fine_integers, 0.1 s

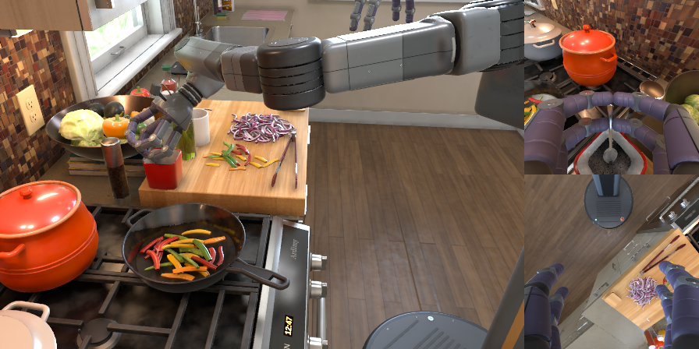R 452 26 419, 0 0 -100, 0 100 0, 151, tips 22 -87 176, 22 87 176, -22 87 176, -22 -87 176. L 637 681 174, 3 83 -55, 100 -2 2, 0, tips 22 10 155, 22 -7 155, -22 -12 156, -22 10 156. Camera -280 1010 687, 66 -52 -53, -62 -78 -1
45171,2589,41862,14,-31411,2,15130,2211,-8740,17601,2211,8719,17607,-2211,8719,17607,-2211,-8719,17607,63672,68088,17388,-16404,-16223,-9036,0,2211,951,15519,2211,-676,15496,-2211,-1180,15589,-2211,953,15589

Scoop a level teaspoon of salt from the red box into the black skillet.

45153,2612,41862,12,-31412,1,15130,2211,-8739,17601,2211,8719,17607,-2211,8719,17607,-2211,-8718,17607,63619,68001,17012,-16562,-16569,-8780,0,2211,851,15461,2211,-523,15416,-2211,-899,15451,-2211,603,15396
